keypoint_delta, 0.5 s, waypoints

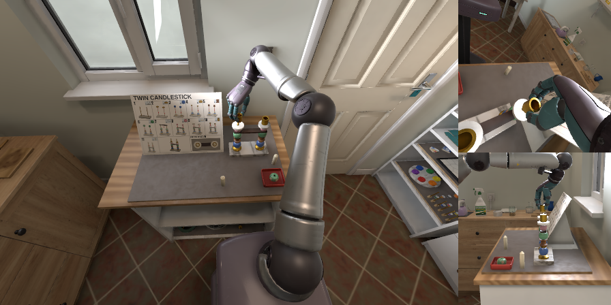R 43 503 597, 0 100 0, -73 0 -68, 22, tips 15 29 124, 24 67 125, 7 66 125, -10 43 56, -22 42 51. Base. Head -4 52. Camera 753, 0 79 62, 100 0 0

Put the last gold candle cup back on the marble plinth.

R498513501489500489510501509t503521493i499489497m500491497r500500500l500500500 B500500500
